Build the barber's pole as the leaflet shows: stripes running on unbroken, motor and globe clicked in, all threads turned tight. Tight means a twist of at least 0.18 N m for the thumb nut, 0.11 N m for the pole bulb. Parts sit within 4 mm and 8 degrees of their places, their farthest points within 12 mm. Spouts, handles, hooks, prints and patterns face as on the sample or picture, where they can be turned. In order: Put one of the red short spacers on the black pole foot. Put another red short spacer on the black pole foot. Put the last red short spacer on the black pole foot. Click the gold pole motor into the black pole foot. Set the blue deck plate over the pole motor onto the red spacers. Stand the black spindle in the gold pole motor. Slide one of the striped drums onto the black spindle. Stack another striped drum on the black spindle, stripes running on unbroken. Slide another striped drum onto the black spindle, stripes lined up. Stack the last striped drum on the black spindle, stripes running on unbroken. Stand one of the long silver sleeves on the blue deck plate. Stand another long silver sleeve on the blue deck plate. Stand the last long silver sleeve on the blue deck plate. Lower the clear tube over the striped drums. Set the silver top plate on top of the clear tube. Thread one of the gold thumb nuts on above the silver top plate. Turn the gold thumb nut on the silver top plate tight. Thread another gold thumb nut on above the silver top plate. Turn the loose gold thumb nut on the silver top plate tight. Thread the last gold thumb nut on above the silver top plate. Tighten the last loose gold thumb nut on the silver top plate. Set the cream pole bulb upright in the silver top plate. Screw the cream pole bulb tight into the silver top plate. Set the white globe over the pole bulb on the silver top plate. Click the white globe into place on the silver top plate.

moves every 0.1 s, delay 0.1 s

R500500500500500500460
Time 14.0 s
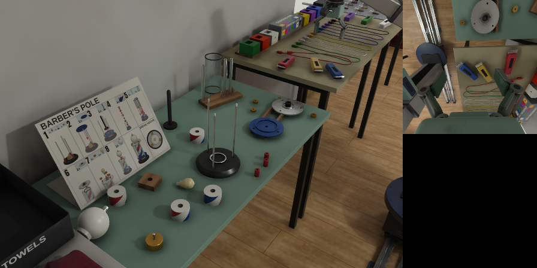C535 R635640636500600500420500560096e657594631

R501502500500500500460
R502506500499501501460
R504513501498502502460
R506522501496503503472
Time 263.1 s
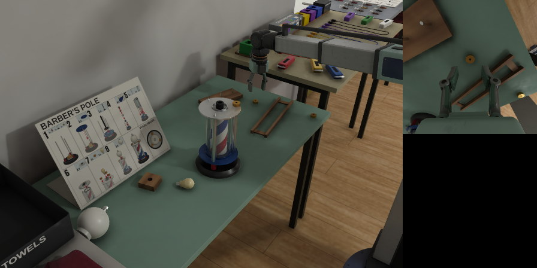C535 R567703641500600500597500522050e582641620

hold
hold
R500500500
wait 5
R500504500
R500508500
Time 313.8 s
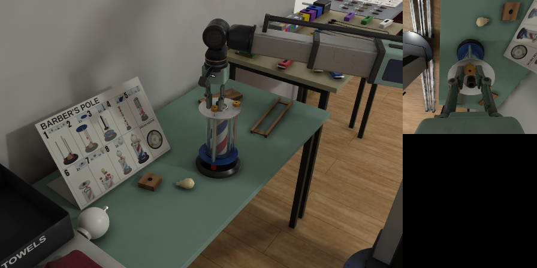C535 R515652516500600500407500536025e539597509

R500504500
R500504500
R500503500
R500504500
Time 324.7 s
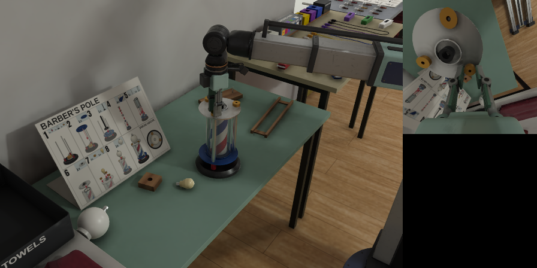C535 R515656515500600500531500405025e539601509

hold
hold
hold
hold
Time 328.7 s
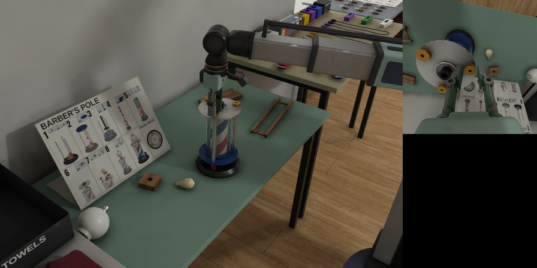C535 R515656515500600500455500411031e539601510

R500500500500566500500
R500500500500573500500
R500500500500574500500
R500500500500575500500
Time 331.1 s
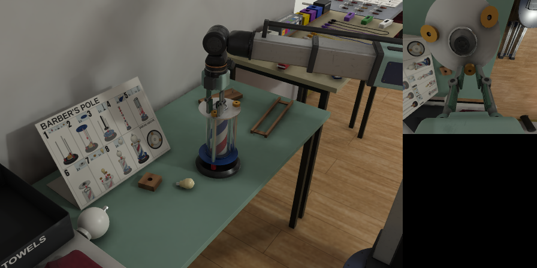C535 R515656515500600500581500441025e539601509

R500500501500575500500
R500500501500571500500
R501500501500552500500
hold
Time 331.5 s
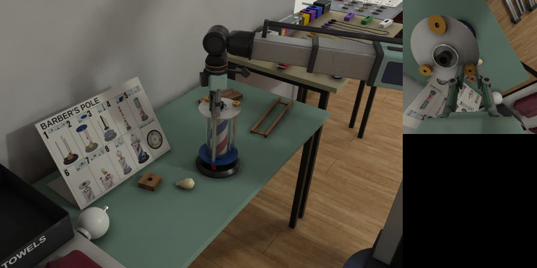C535 R515656515500600500512500401025e539601509

hold
hold
hold
hold
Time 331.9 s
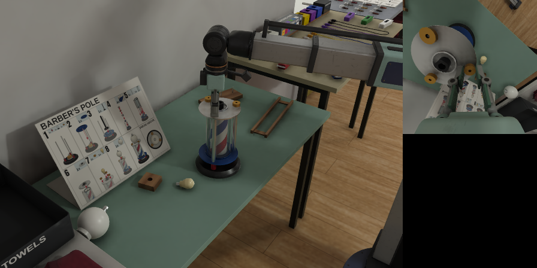C535 R515656515500600500496500400025e539601509

R501500500500477500510
R501500500500453500506
R501500500500434500500
R501500501500426500500
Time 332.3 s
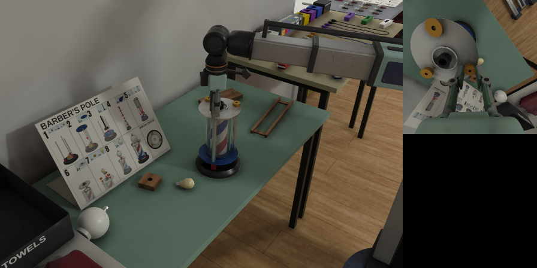C535 R515656515500600500523500403028e539601509

R500500500500425500500
R499500500500425500500
R499500500500425500500
R500500500500425500500
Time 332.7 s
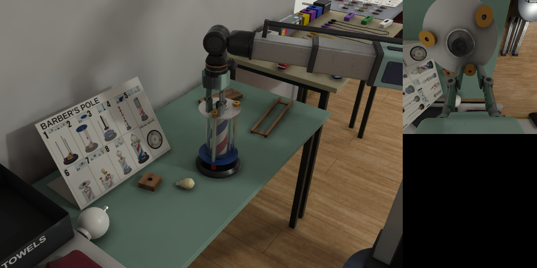C535 R515656515500600500588500452031e539601510

R500500500500425500500
R500500500500425500500
R500500500500425500500
R500500500500425500500
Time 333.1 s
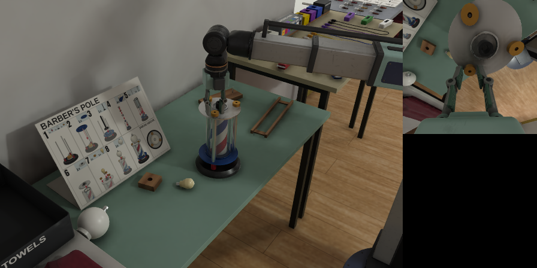C535 R515656515500600500594500533031e539601510

R500500500500425500500
R500500500500425500500
R500500500500425500500
R500500500500425500500
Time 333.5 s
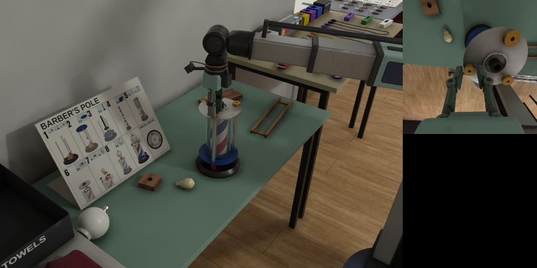C535 R515656515500600500539500592031e539601510

R500500500500425501500
R500500500500425501500
R500500500500425500500
R500500500500425500500
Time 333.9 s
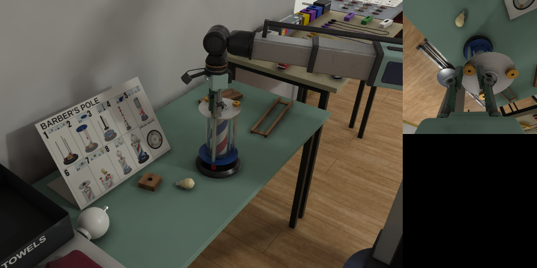C535 R515656515500600500458500591031e539601510

R500500500500425500500
R500500500500425500500
R500500500500425500500
R500500500500425500500
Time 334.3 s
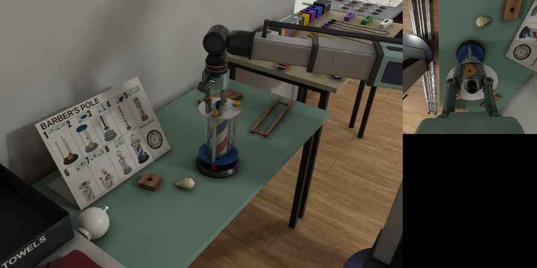C535 R515656516500600500404500529031e539601510

R500500499500425500500
R500500500500425500500
R500500500500425501500
R500500500500429501500
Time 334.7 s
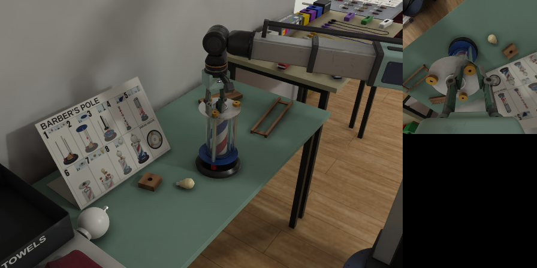C535 R515656515500600500414500449031e539601510

R500500500500448501500
R500500500500471500500
hold
hold
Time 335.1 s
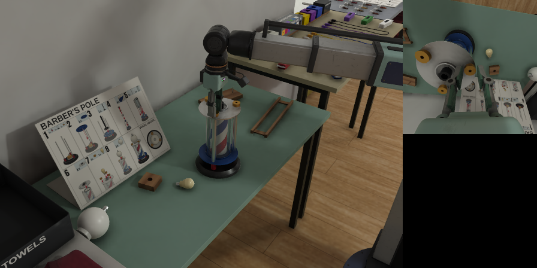C535 R515656515500600500454500411031e539601510

hold
hold
R500500500500523500481
R500500500500546500500
R500500500500566500500
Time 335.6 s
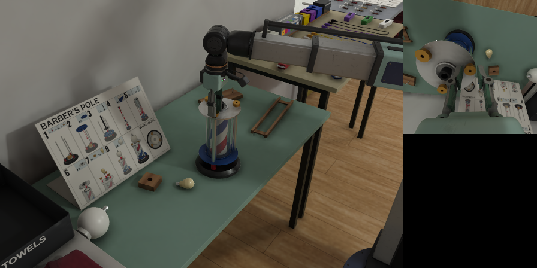C535 R515656515500600500451500413031e539601510

R500500500500573500500
R500500500500574500500
R500500500500575500500
R500500500500575500500
